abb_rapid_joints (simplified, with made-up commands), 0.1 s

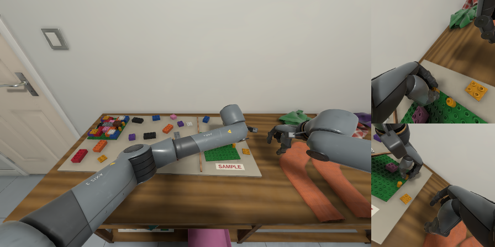R joints 39 110 -49 131 67 -43 55, 526 -350 100, 1 0 -100, 100 0 1, 27, tips 16 17 123, 26 76 125, 6 44 75, -13 40 67. L joints 71 3 -61 66 34 -68 52, 636 -206 48, 4 -2 -100, -92 40 -4, 7, tips 17 -34 123, 25 -59 125, 6 -57 125, -14 -43 56. Torso joints 537. Base. Head 3 38. Camera 137 4 506, 79 4 -61, 5 -100 0
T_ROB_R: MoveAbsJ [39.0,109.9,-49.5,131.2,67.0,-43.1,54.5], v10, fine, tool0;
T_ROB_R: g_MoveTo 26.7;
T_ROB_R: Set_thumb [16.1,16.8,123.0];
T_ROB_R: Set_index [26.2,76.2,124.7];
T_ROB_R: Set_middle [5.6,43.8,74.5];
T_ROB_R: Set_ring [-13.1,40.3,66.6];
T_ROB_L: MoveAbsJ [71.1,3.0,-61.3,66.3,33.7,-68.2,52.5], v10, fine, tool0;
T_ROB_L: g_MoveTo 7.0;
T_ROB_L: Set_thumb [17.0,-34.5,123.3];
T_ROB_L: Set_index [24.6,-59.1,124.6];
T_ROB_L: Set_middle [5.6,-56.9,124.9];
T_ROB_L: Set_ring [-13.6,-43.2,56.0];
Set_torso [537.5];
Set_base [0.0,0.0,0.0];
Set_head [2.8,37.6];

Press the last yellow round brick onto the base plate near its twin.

T_ROB_R: g_MoveTo 26.8;
T_ROB_R: Set_thumb [16.1,16.6,123.0];
T_ROB_R: Set_index [25.8,76.3,124.7];
T_ROB_R: Set_middle [5.6,43.9,74.2];
T_ROB_R: Set_ring [-13.3,40.4,66.3];
T_ROB_L: MoveAbsJ [70.9,3.0,-61.4,65.9,33.6,-67.8,52.4], v20, fine, tool0;
T_ROB_L: g_MoveTo 0.0;
T_ROB_L: Set_thumb [17.8,-44.9,120.1];
T_ROB_L: Set_index [24.6,-53.2,122.8];
T_ROB_L: Set_middle [5.6,-51.1,122.0];
T_ROB_L: Set_ring [-13.4,-43.3,56.0];
